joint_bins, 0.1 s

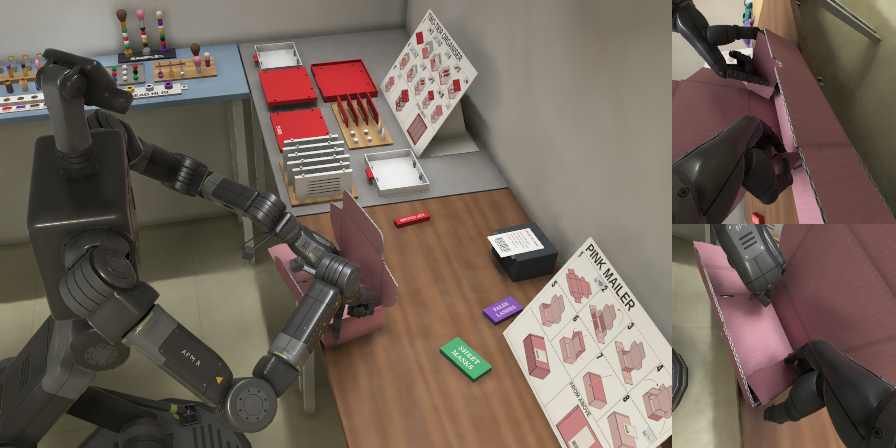R joints 45 29 -44 98 52 -82 -3, 480 -116 856, -11 -13 -98, 66 73 -18, 50, tips 15 4 126, 15 95 127, 6 43 72, -10 40 65, -21 39 59. L joints 35 31 -55 110 19 -61 -12, 485 81 826, 49 25 -83, -45 90 0, 0, tips 16 -36 107, 19 -50 108, 6 -46 62, -10 -43 56, -22 -42 51. Torso joints 304. Base. Camera 180 -1197 2088, 19 74 -65, 97 -24 1

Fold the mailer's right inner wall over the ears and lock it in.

129 127 128 125 131 128 123 44 128 132 128 128 124 128 128 128 127 128 128 127 128 128 127 128 128 128 128 128 128 128 0 128 128 128 128 128 128 128 128 128 128 128 128 128 128 128 128 128 128 128
